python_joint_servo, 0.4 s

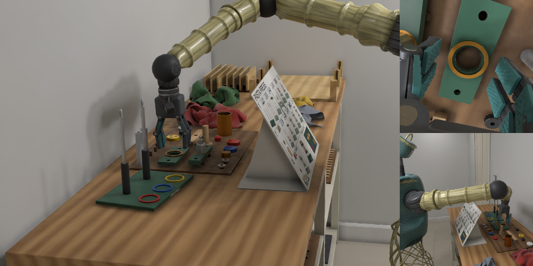R joints 111 54 53 95 -76 -70 -28, 766 -388 63, -4 2 -100, 88 -46 -5, 70. Torso joints 675. Base. Camera 1097 1525 643, -20 -94 -27, -97 22 -4
arm.servo_j([1.934, 0.938, 0.918, 1.660, -1.332, -1.229, -0.488])
arm.gripper.move(0.070)
torso.move(0.675)
base.move(0.000, 0.000, 0.000)

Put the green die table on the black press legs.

arm.servo_j([1.906, 0.939, 0.929, 1.651, -1.347, -1.218, -0.489])
